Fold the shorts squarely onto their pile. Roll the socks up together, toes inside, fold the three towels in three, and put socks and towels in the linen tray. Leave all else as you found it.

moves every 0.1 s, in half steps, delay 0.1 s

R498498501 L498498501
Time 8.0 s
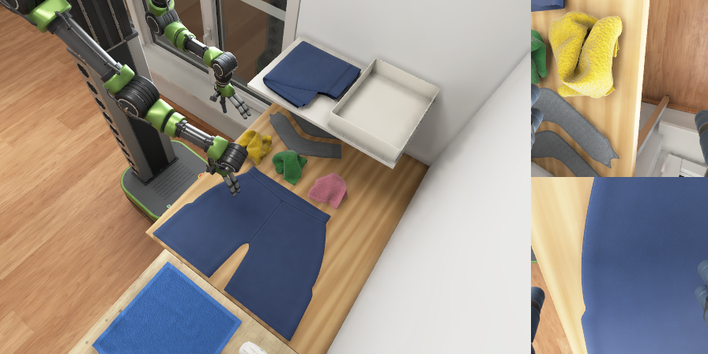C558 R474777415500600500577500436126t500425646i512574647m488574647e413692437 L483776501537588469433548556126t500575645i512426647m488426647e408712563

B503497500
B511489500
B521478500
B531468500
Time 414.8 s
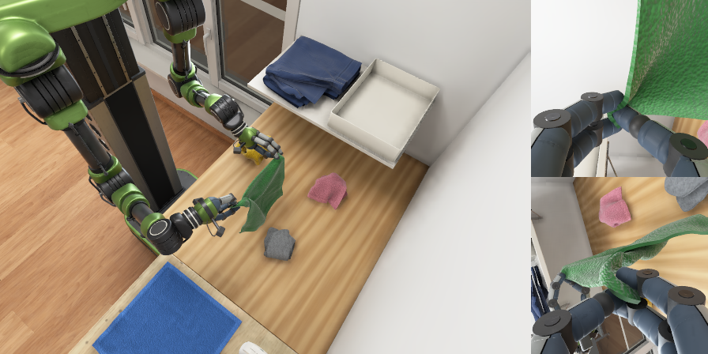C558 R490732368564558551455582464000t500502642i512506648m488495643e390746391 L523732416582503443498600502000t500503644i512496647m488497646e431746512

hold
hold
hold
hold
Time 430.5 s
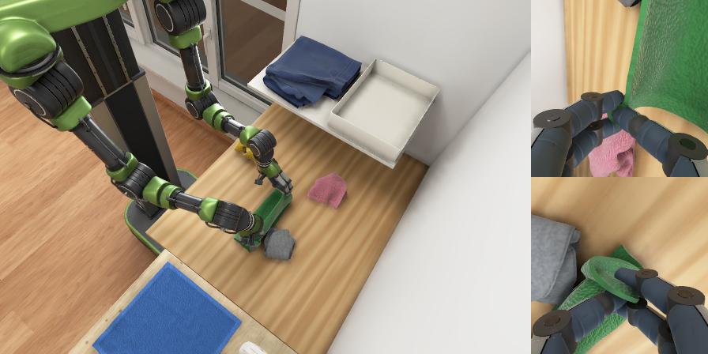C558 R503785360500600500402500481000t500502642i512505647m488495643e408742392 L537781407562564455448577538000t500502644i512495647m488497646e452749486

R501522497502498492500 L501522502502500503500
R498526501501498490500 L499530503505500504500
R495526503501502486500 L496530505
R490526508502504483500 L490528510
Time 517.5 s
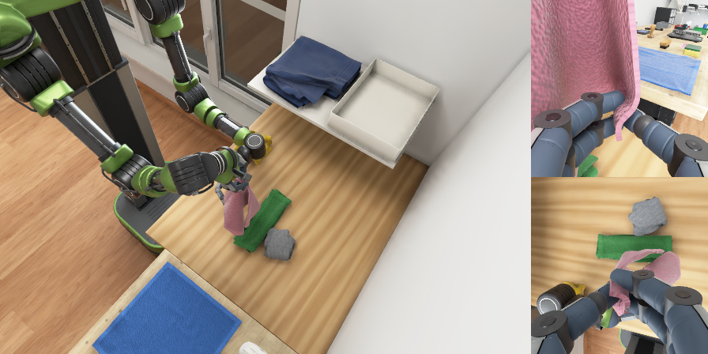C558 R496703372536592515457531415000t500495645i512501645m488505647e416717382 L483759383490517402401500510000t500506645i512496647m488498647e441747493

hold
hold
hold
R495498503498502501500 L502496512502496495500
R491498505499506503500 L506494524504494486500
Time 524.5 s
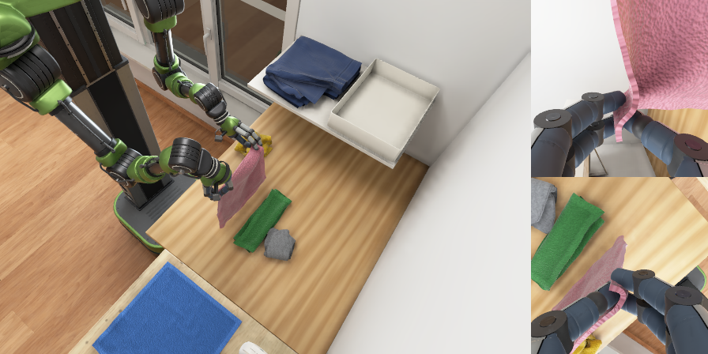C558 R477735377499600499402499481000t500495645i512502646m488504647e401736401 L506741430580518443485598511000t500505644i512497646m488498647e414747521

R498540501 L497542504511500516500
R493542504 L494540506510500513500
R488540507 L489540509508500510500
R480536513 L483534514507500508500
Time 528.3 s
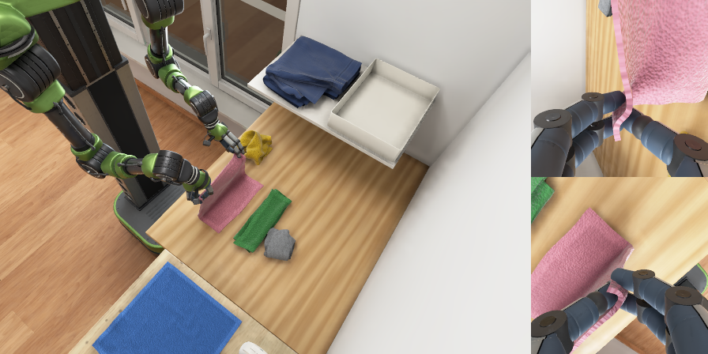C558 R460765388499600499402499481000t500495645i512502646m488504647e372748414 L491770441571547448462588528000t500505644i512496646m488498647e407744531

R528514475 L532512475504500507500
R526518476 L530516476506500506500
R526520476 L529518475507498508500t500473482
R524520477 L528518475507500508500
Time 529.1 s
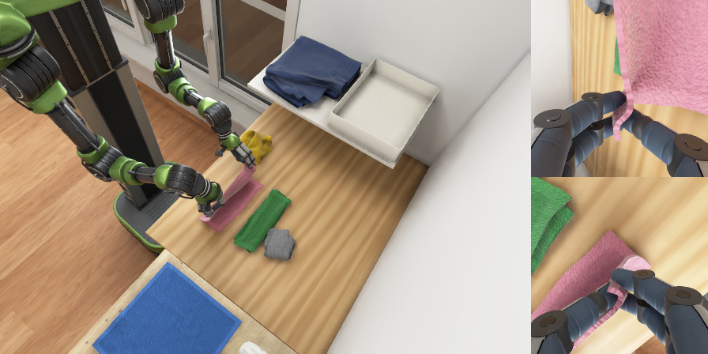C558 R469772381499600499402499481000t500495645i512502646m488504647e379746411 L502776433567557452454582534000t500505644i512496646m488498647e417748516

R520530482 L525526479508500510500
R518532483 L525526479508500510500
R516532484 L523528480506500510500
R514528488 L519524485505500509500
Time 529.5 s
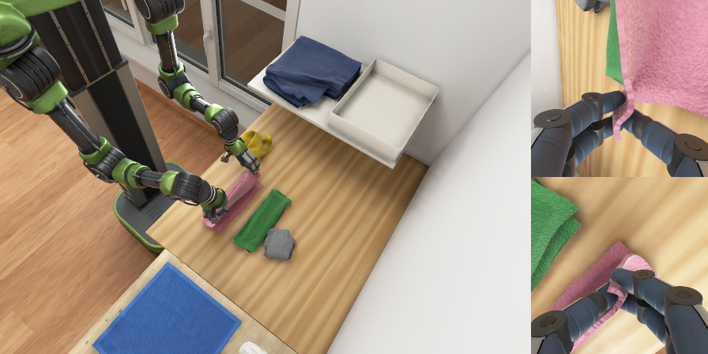C558 R473777378499600499402499481000t500495645i512502646m488504647e381745409 L506781429564562454450579537000t500505644i512496646m488498647e423749510

R509522491 L515518489
R504514495 L506510494504500503500
hold
hold
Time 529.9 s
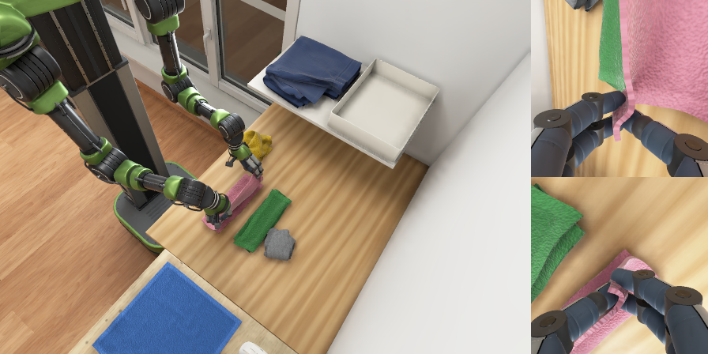C558 R475781376499600499402499481000t500495645i512502646m488504647e381745409 L509784427562565455448576538000t500504644i512496646m488498647e425749507

hold
R502502499 L503504498502498503500
R504508495 L507508496503498505500
R504516495500502496500 L507514496504500507500
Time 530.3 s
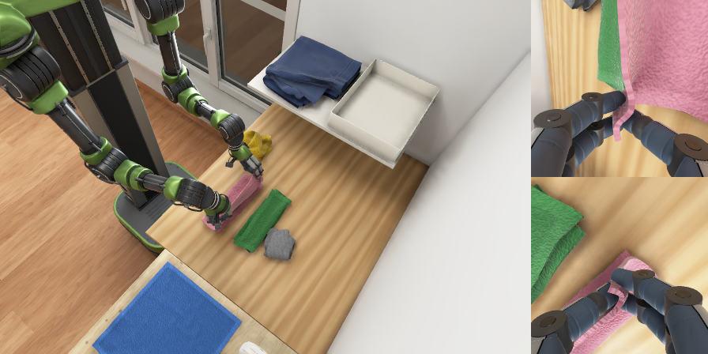C558 R475781376499600499402499481000t500495645i512502646m488504647e382745409 L509785427561566456447575539000t500504644i512496646m488498647e426749506

R499522498501506493500 L503518498504500507500
R490522503502510487500 L497522502
R483520510502512483500 L490522508
R476518514502514478500 L486520512499500498500
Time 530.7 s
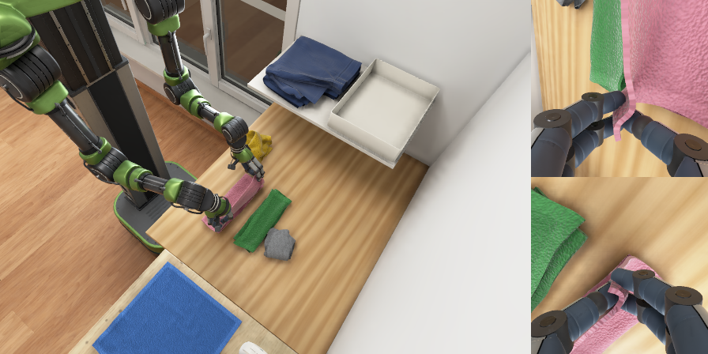C558 R475785376504600500401504485000t500495645i512502646m488504647e377746411 L510788427559569457444573540000t500504644i512496646m488498647e427749505

R473518517502514478500 L484518513
R470518517502514476500 L483518514498500497500
R470518517502512476500 L483516514498500497500
R470518517502510474500 L481514515497500495500
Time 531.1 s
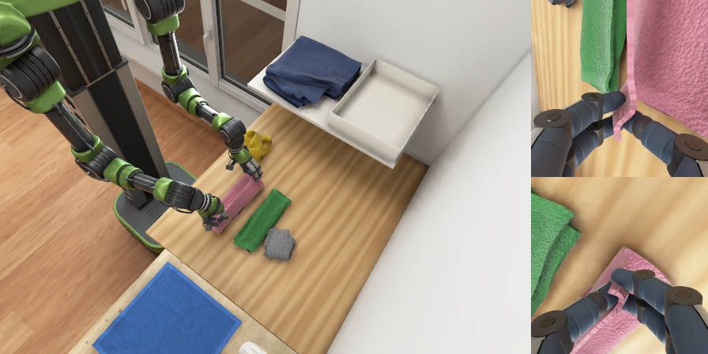C558 R471788378517599501402517492000t500495645i512502646m488504647e366749416 L507791429560568457445574540000t500504644i512496646m488498647e424749509

R470516519500506475500 L481512515497500495500
R468516520500506475500 L480512518497500495500
R466516521500506475500 L480512518497500495500
R468518520500506475500 L478512519497500495500
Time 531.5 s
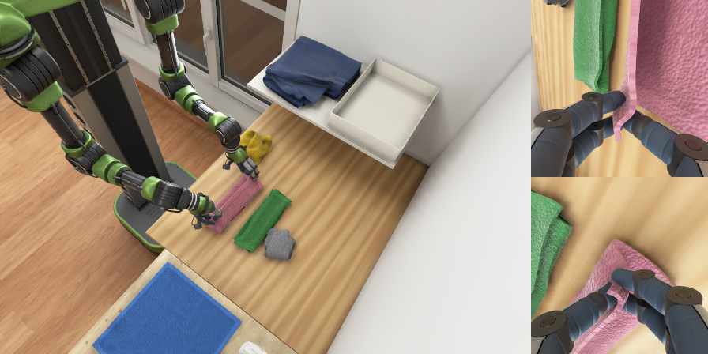C558 R466791382533595500406533497000t500495645i512502646m488504647e355749422 L504794432562565456447576538000t500504644i512496646m488498647e420749513

R468518520500504475500 L480512518496500493500
R470518519500504475500 L480512518496500493500
R468518520500504475500 L479512516494500494500
R468518520500504475500 L479512516494500494500
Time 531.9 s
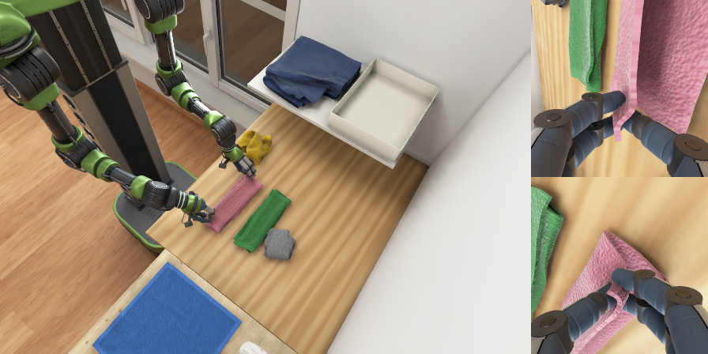C558 R462794385544590499410544499000t500495645i512502646m488504647e345748427 L501796434564562454450578537000t500504644i512496646m488498647e416748518

R469520522500502475500 L480512518494500494500
R470520519500502475500 L478512519496500493500
R470520519500504475500 L480510518496500493500
R475516516500504479500 L483510514496500493500
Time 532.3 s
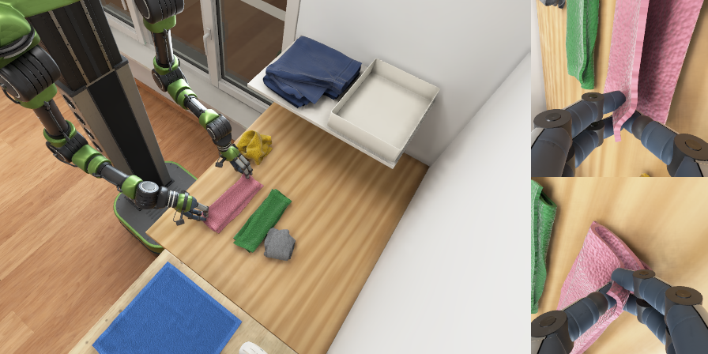C558 R457797388556583499417556500000t500496645i512502646m488504647e337747432 L498798436566558452453581534000t500505644i512496646m488498647e412747522

R479514512500502484500 L488508511
R488508507 L491506509498500497500
Rt500529481 L496502505
hold
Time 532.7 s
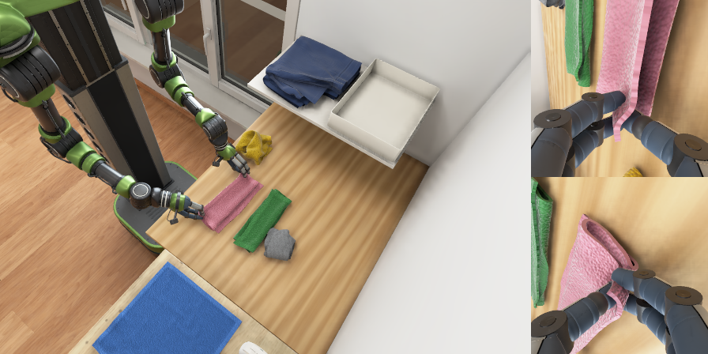C558 R454799390563577498423563501000t500496645i512502646m488504647e334746434 L495799438567556451455583533000t500505644i512496646m488498647e410746525

R498500501499500498500
hold
R498498501
hold
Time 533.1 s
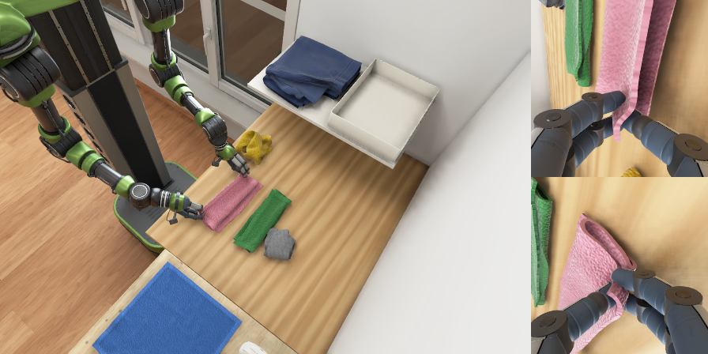C558 R454800390564577498423564501000t500496645i512502646m488504647e334745434 L495799438567556451455583533000t500505644i512496646m488498647e410746525

R502496499 L503496501
R503492496 L504494500
R506486494 L507488496501500502500
R510480492 L510482494
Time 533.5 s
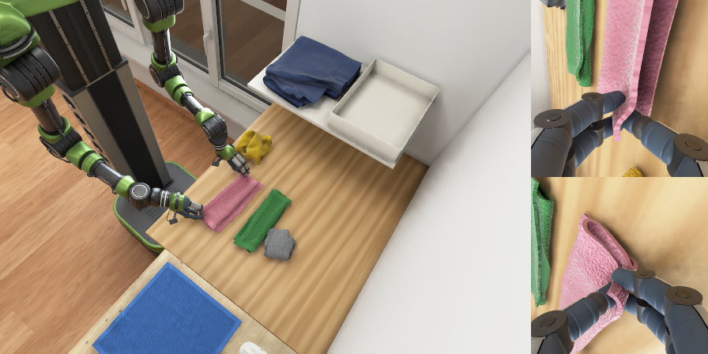C558 R455798390564577498423564501000t500496645i512502646m488504647e334746434 L496798438567556451455583533000t500505644i512496646m488498647e411746525

R513478490 L512478493502500503500
R516476487 L516478491
R519478485 L516482491504498503500
R523482483 L516486489
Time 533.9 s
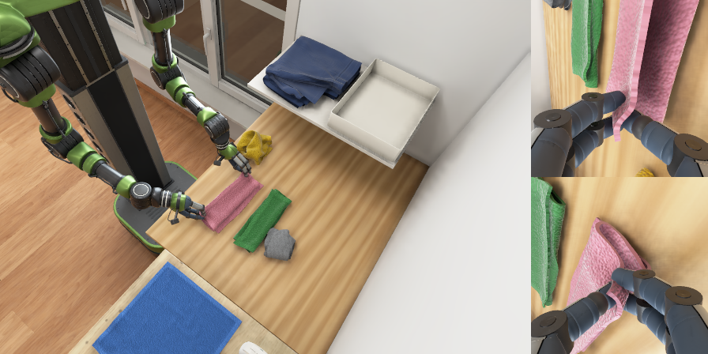C558 R457795388564577498423564501000t500496645i512502646m488504647e336746433 L498795436566558452453582534000t500505644i512496646m488498647e412747522

R524488482 L518490488
R524492482 L518494488
R519496485 L516500491
R511504491 L509504495
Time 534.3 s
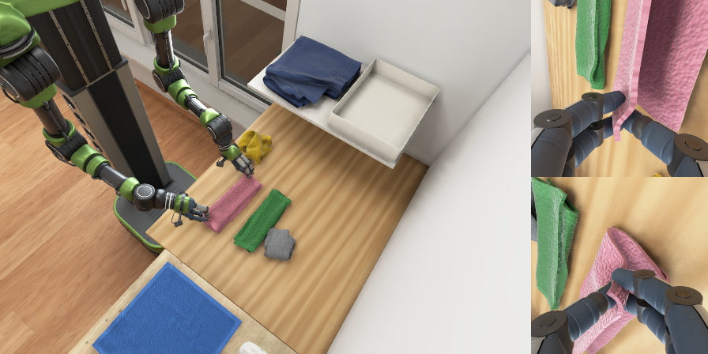C558 R461794385564577498423564501000t500496645i512502646m488504647e340747431 L501794434566558453453581534000t500505644i512496646m488498647e415748519

R499512498 L501510502499500498500
R491516505 L493516508
R485516511 L486518512498500497500
R480516513 L484518513
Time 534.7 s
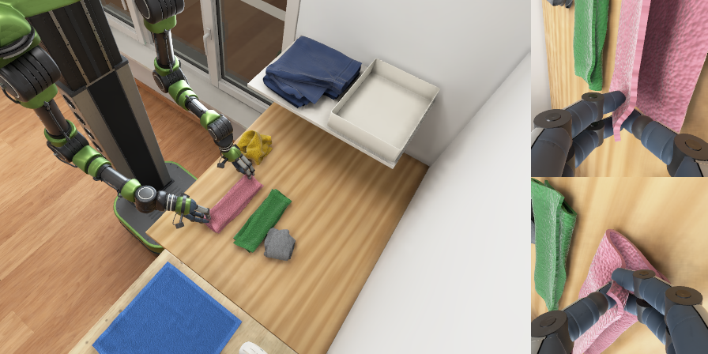C558 R461796385564577498423564501000t500496645i512502646m488504647e339747431 L500797435567557452454582534000t500505644i512496646m488498647e414747520

R480514513 L484516513498500497500
R482512512 L486512512
R487508510 L490508510499500498500
hold
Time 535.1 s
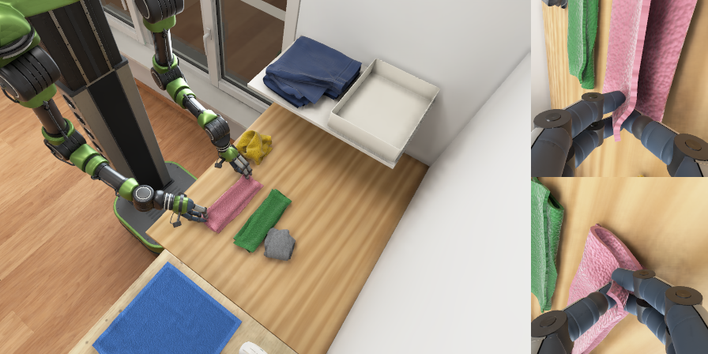C558 R458799387564577498423564501000t500496645i512502646m488504647e337747433 L498799436567556451455583533000t500505644i512496646m488498647e412747523

hold
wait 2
Rt500525483i500481488m500479487 Lt500476485i500521488m500521487
Rt500510493i500494495m500493494 Lt500491494i500507495m500506494
Rt500492500i500510500m500509499 Lt500508500i500491499m500490499
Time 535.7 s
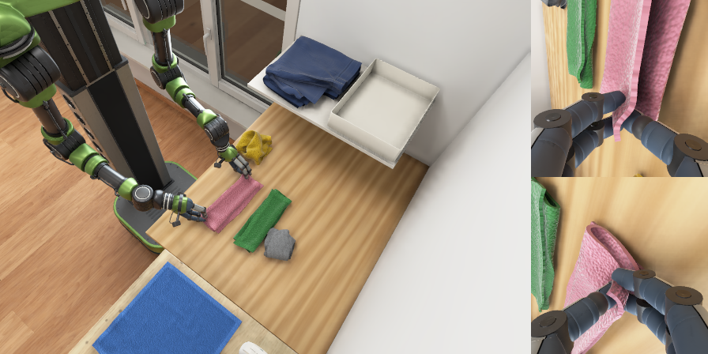C558 R457799388564577498423564501000t500496644i512503646m488504646e337746433 L498799436567556451455583533000t500504644i512496646m488497646e412747523

Rt500485501i500516501m500514500 Lt500515502i500485500m500484500
Rt500482502i500518501m500516500 Lt500518503i500484501m500483501
Rm500511501
Rt500495500i500505500m500504500 Lt500504501i500496501m500496501
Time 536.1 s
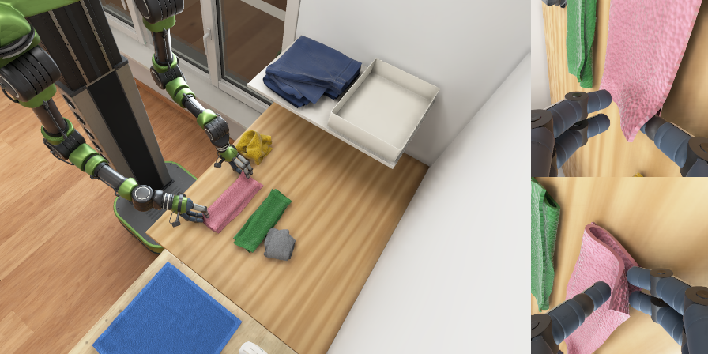C558 R457799387564577498423564501024t500479645i512520646m488520646e337746433 L498799437567556452455583533024t500521645i512480646m488480646e412747523

Rt500501500i500500501
R501498502i500498500m500499500 Li500501500
R503496501 L500496500t500499500m500501500
R503494501i500499500 L502494499
R504494500 L502492499
R505494502 L502492499
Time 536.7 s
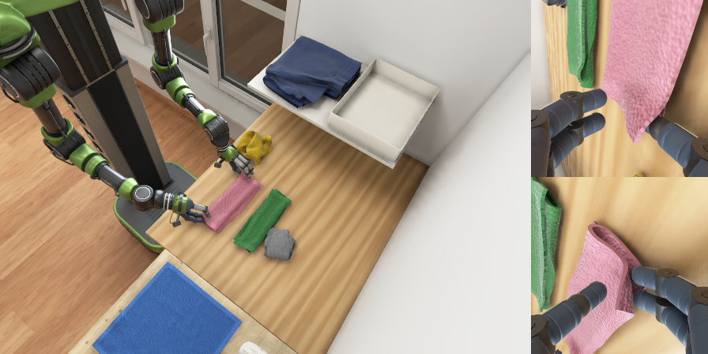C558 R458798388564577498423564501021t500480645i512519646m488519646e337747433 L498799436567556452455583533022t500520646i512481646m488481647e412747523

R505494502 L501494497
R501496502 L500494500
R493496499 L494496506
R483498498 L486498512
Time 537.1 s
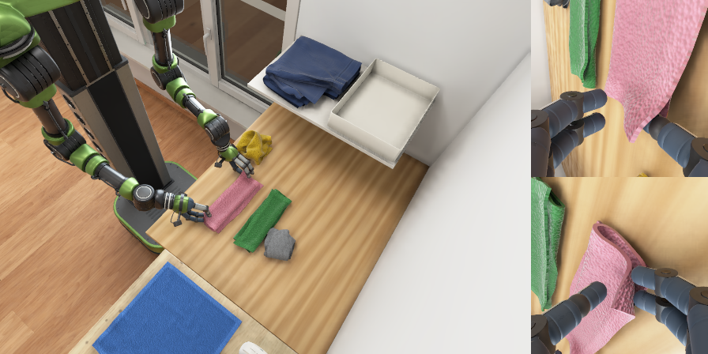C558 R459798388564577498423564501021t500480645i512519647m488519646e337747432 L498798436567556452455583533022t500520646i512481646m488481647e412747523

R472498499 L478498519
R461496499 L471496525
R452494499 L465492531
R448482497 L460482536
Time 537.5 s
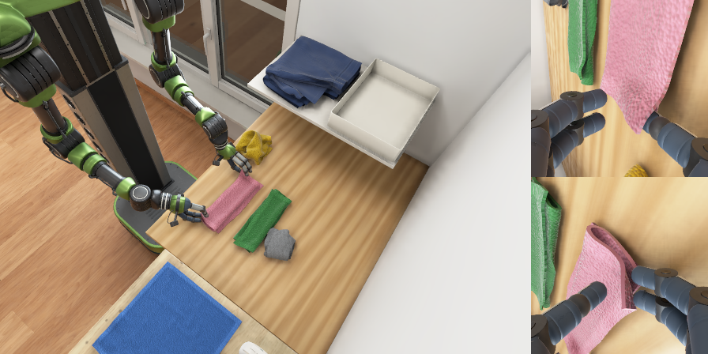C558 R454797387564577498423564501021t500480645i512519647m488519646e334745436 L495797439567556452455583533022t500520646i512481646m488481647e409745527

R445468496 L459468537
R451452498 L462454535
R461442499 L470442528
R472448499 L481448520
